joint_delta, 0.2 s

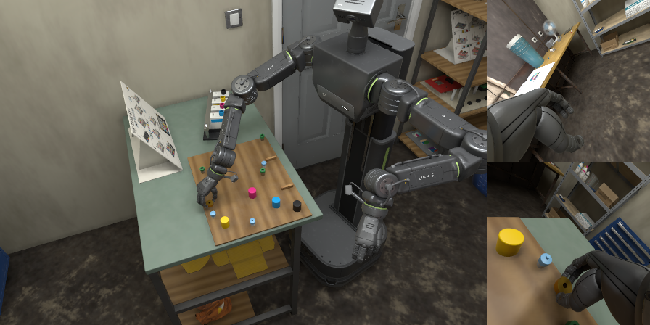R joints 74 14 -104 57 49 -44 67, 669 -76 34, 0 0 -100, 100 1 0, 22, tips 13 21 104, 20 56 106, 5 55 105, -8 34 52, -17 34 46. L joints 90 90 -92 111 57 -68 63, 471 483 228, 0 -1 -100, -83 -56 0, 39, tips 13 -13 104, 19 -64 105, 5 -65 105, -9 -34 56, -18 -33 50. Torso joints 759. Base. Camera 993 828 1127, -35 -64 -69, -84 54 -7

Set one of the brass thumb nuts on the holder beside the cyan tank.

R546566500611504452523485t502513497i499492498m499496498r500500499l500500498 L500500500501500499501501t500500500i500500500r500500500l500500499 B500500500
